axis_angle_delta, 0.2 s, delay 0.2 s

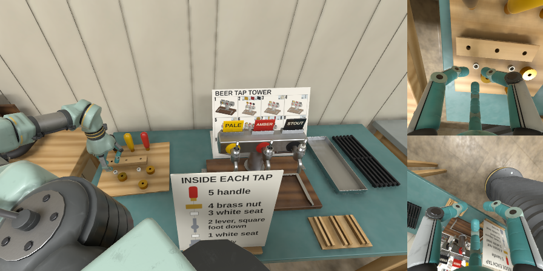R 396 -258 370, 0 0 -100, -79 62 0, 35, tips 0 -25 147, 22 13 147, -22 13 146. L 175 670 72, 0 -1 -100, 100 -4 0, 28, tips 0 22 146, 19 -11 147, -19 -11 147. Base. Head 45 42. Camera 82 61 667, 53 52 -67, 71 -71 0

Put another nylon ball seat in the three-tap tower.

right thumb: 0.0 0.0 0.0; index: 0.0 0.0 0.0; middle: 0.0 0.0 0.0
left position: 0.1 -0.3 0.0; index: 0.0 0.0 0.0; middle: 0.0 0.0 0.0
base: 0.0 0.0 0.0
